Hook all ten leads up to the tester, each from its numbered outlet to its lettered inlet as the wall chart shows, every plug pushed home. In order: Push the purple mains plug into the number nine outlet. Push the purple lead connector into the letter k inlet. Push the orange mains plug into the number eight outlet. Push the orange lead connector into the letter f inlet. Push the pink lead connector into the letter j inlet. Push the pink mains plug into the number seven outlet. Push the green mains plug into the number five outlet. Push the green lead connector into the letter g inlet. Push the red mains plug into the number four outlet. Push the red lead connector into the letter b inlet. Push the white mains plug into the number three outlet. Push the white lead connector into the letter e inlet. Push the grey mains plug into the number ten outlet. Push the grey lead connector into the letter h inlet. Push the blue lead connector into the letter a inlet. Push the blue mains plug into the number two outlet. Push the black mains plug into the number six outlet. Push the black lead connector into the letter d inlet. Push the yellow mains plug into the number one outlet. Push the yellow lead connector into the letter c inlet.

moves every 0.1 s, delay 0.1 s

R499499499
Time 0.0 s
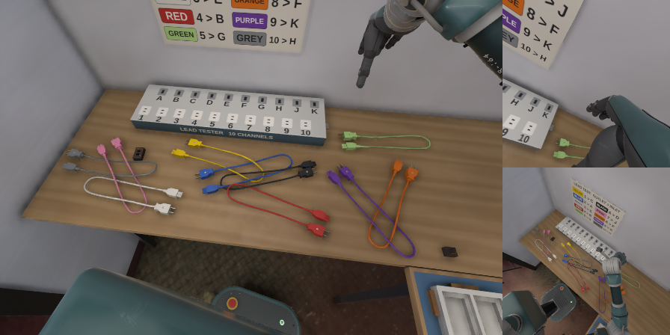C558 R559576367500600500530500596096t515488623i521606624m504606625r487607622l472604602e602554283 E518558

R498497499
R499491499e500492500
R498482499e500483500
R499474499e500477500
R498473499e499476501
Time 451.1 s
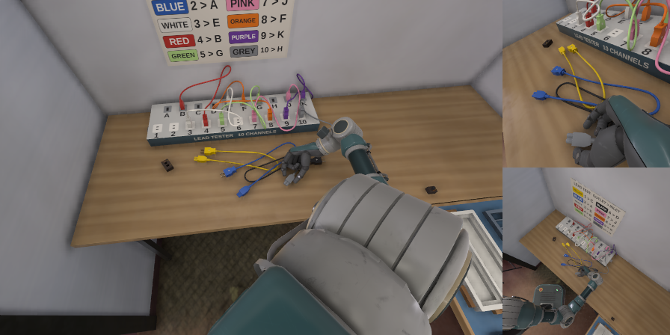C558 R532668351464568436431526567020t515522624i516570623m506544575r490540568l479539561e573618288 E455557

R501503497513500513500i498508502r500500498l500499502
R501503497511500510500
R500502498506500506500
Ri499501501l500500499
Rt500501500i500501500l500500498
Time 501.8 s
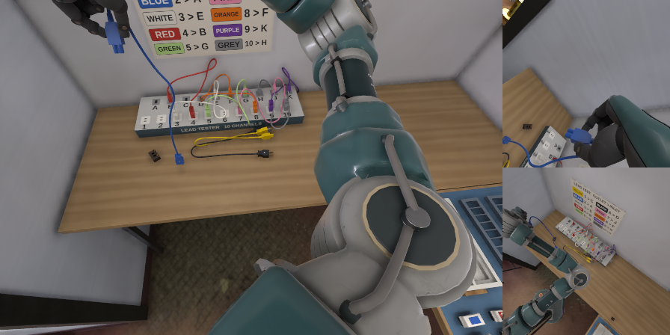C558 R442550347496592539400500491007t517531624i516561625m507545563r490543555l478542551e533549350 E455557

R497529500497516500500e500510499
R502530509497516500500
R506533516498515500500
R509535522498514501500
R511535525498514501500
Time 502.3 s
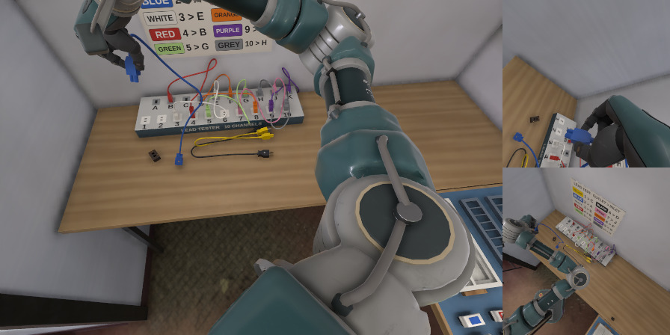C558 R443566352507594535402500519007t517531624i517561626m507545563r490543555l478542551e534554350 E455557

R511535527498514501500
R511535528499514500500
R511535529499514501500
R512536529498514501500
R513535529498514501500
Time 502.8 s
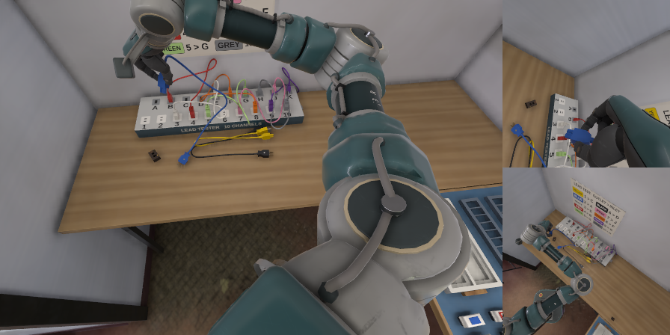C558 R449585367514595529410500543007t517531624i517561626m507545563r490543555l478542551e543561348 E455557

R512533527499513501500
R507521516500508501500
hold
Rt501516495i502483494
Rt501515496i501485495
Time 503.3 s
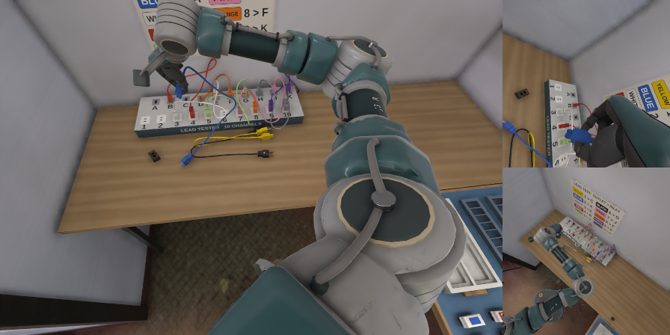C558 R453596376517596525417500556007t517531624i517561626m507545563r490543555l478542551e546565346 E455557

R500499499
hold
hold
B504500500
B510501500
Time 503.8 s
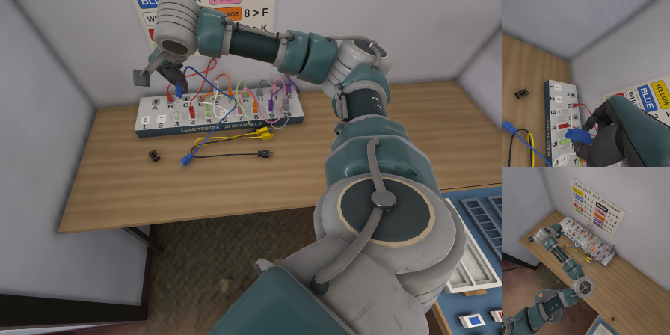C558 R453596376516595525417500556007t517531624i515561625m507545563r490543555l478542551e546565346 E455557

B519502500
B527503500
B535504500
B541505501
B546505501
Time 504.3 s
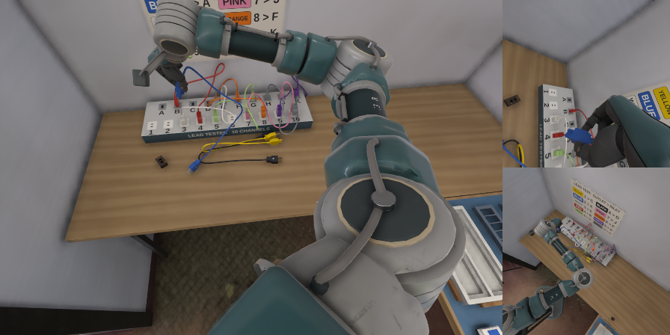C558 R452596376516595525417500556007t517531624i515561625m507545563r490543555l478542551e547565346 E455557

B550505500
B552505500
B553506500
B553506501
B553506500
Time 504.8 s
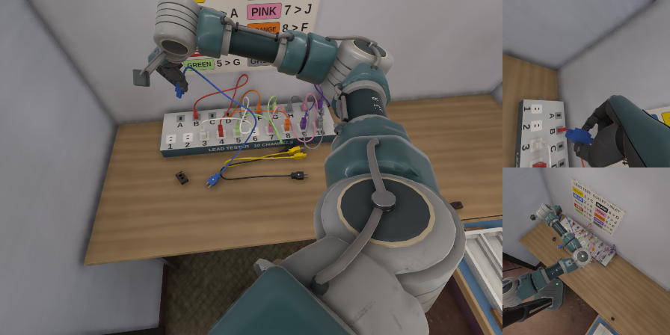C558 R453596376516595525417500556007t517531624i515561626m507545563r490543555l478542551e548565345 E455557

B551505500
B547505500
B542504501
B536504500
Rt500514496 B529503500
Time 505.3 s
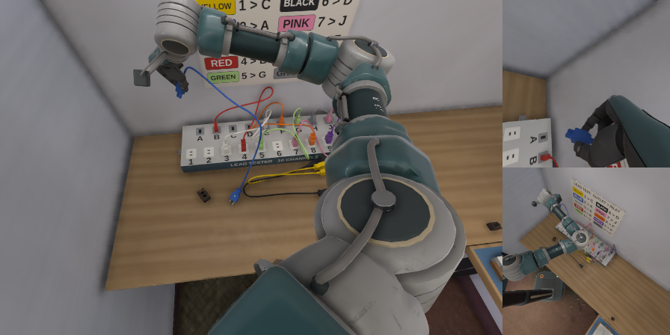C558 R453596376517595525417500556007t517531624i515561626m507545563r490543555l478542551e549565345 E455557

B521502500
B513501500
B506501500
hold
hold
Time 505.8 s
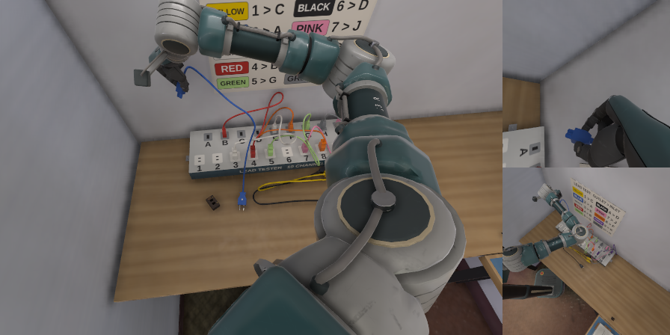C558 R453596376517595525417500556007t517531624i515561626m507545563r490543555l478542551e547565346 E455557

hold
hold
hold
hold
R504498491504510496500
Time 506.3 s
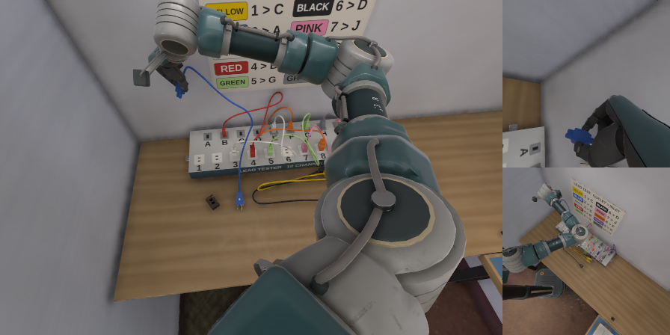C558 R453596376517595525417500556007t517531624i515561626m507545563r490543555l478542551e546565346 E455557

R507497484507520492500
R506496479509525489500t500516495i503483494
R506498479508526488500t500520493i504480492
R505506482507525488500t501523491i505476490
R505518487506524487500t502526490i505474489e463498502
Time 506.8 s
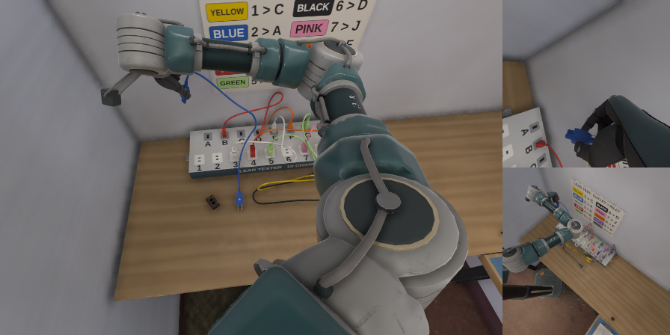C558 R457595369539588526442502581007t516531624i516561625m507545563r490543555l478542551e535567348 E455557

R504532495505523487500t503529488i506471486e468486503
R503541503504521489500t503531486i506468484e470483502
R502549511503518491500e471493499
R500553517502515492500e473506496
R499552522501511494500e476516494
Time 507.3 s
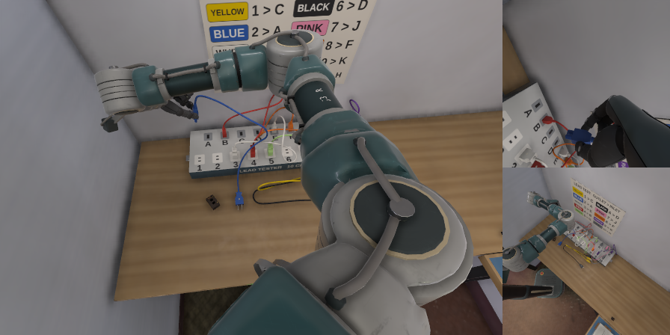C558 R460615370563576513476503597006t515532624i517561625m507545563r490543555l478542551e518563349 E455557

R498549525501508496500
R498544526501504497500
R498540525501502499500
R498535520t505530487i505468484
R498531515
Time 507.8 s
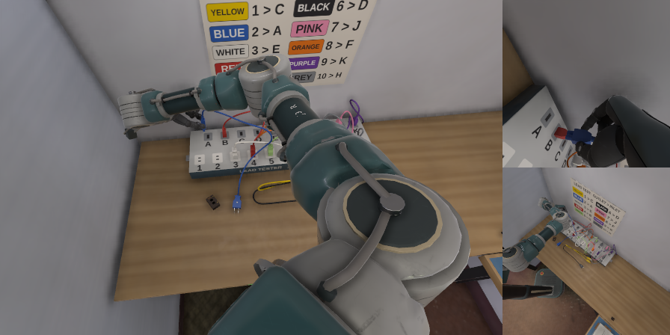C558 R459638383569572507487503599006t515532624i517561626m507545563r490543555l478542551e507572344 E455557

R498528510
R499524507500499500500
R499515502
Rt504528488i505471486
Rt503520493i504479492m500500499
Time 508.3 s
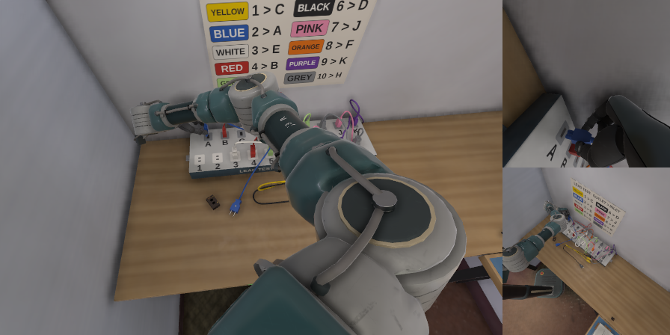C558 R458650387570572507487503599006t516532624i516561625m507545563r490543555l478542551e503579341 E455557

R500499499t502513496i502485495
R500499499
Ri500484494
R500500498502501499500t503514496m500500501
R501502498507502495500e485503494
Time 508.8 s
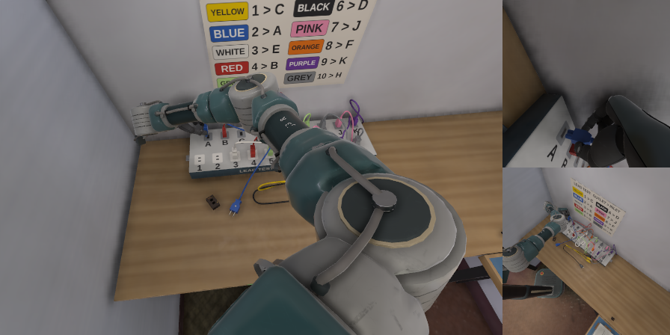C558 R458650388569572507487503599007t516531624i515561625m507545562r490543555l478542551e502579341 E455557

R500505498511503492500
R500503498509502494500
R500501498504501497500t500515495i502486495
hold
hold
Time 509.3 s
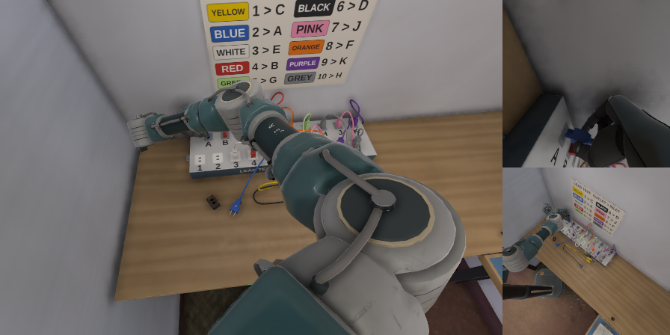C558 R459651388575565513490492599007t518530624i515561625m507545563r490543555l478542551e497581338 E455557

hold
R500499498499500500500
R500500499497498499500
R500500499495496498500
R499500499494494497500
R499500499494494497500
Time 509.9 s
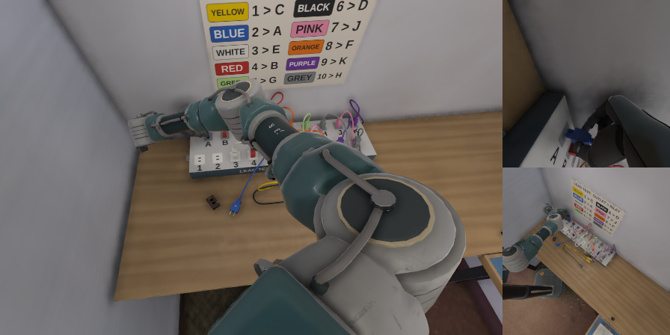C558 R459651388576564512487496599007t517531624i515561625m507545563r490543555l478542551e497581338 E455557

hold
R500501498498499500500
R500502498
R500504499t499514496i502485495
R500506499
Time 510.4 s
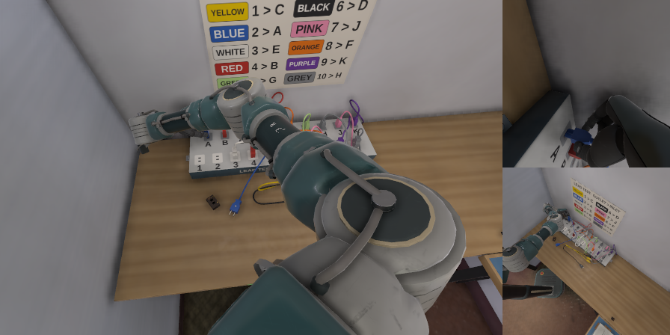C558 R458652388577563512482503598007t517531624i515561625m507545563r490543555l478542551e497581338 E455557

R500508498
Rt502516495i503483494
R501505498t503519493i503480492
R501504498t504522492i504476490
Rt505525490i505473488
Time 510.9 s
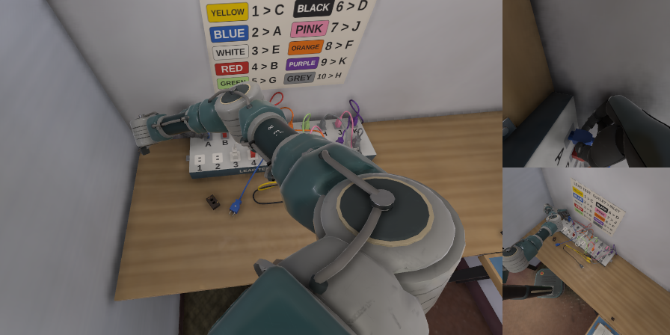C558 R458654389577563513482502598007t514531624i515561625m507545563r490543555l478542551e496582337 E455557

Rt505528489i505470486
Rt505534484i502464480
R501504497t507536482i506462478
R502506496t508537481
R502508496
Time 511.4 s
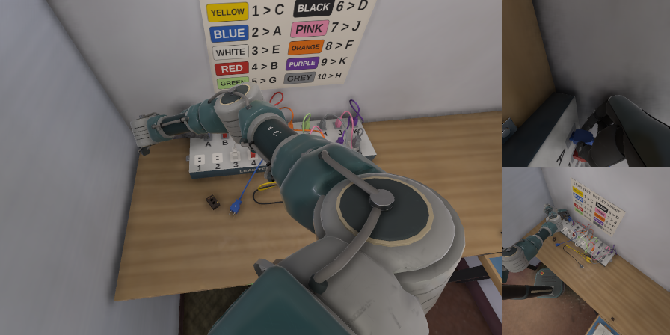C558 R458655388577563512482503598006t513532623i516561625m507545563r490543555l478542551e496583337 E455557

R503510495t509536482i509461478
R503509494
R503508493
R504508492t507535482
R504508491
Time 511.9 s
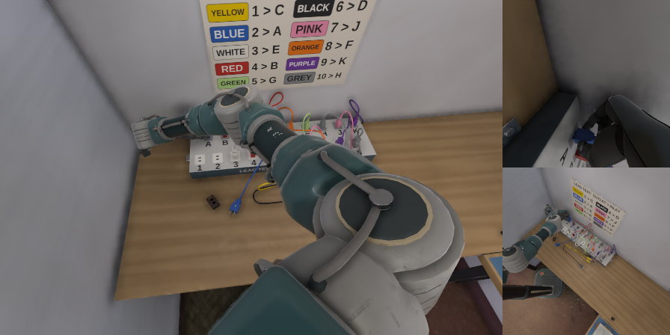C558 R458656388577563513482502598004t513535622i515563626m507545563r490543555l478542551e496583337 E455557

hold
hold
hold
R502501497499500500500t505523490i506467487
R500497499500500500500t502507498i502490498
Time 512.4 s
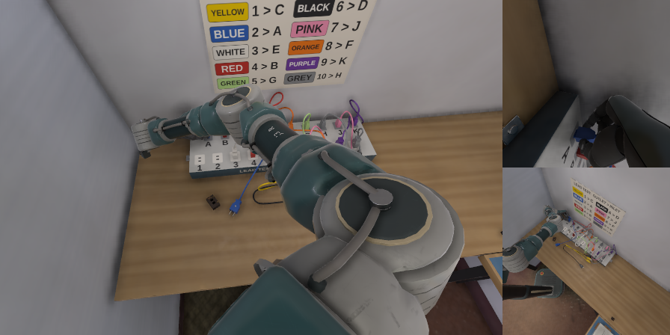C558 R458656387576563514481501598003t512538622i515566626m507545563r490543555l478542551e497583337 E455557

R500497499t500499500i500501500
R500497498500501501500i499502500
R501494499499501506500t499499499i499502500
R502491500499502511500i500502500
R502489500499503513500t499498500i500502500
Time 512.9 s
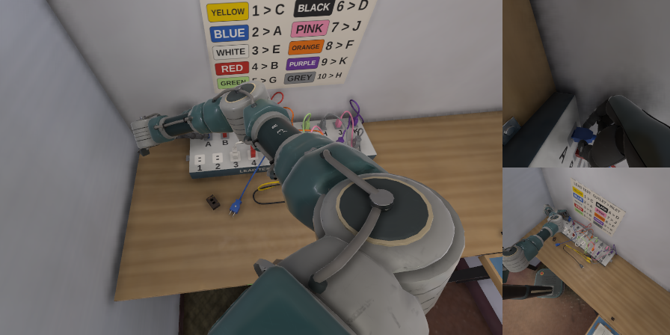C558 R458654387573567513482501598008t512534622i514569626m507545563r490543555l478542551e499582338 E455557

R502489499499503514500e520489511
R501490499499502514500t501496501i500499500m500499503r500498502l500499502
R501491499499502513500t502495501i500497499m500499506r500499503l500499503
R501494499499502508500t503495502r500498507l501497504
Rm500500504l501499505
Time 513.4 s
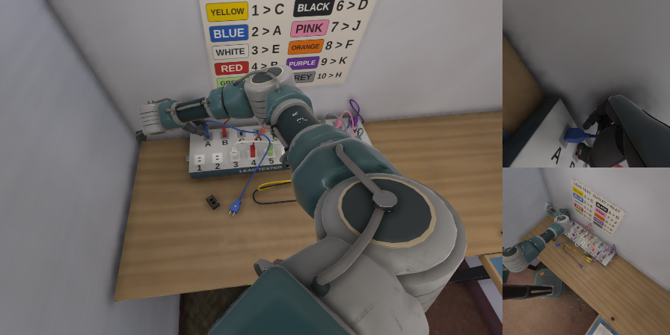C558 R458650387556583508486499599011t513530623i515568626m507544567r490542558l478541553e510577343 E455557

Rt502498501r500499503
Ri500499500m500500502r500500502l500500503
Rt501502500i501497500m499500505r500500504l500500503
R501500498t500504500i500495500
R502501498i500495500
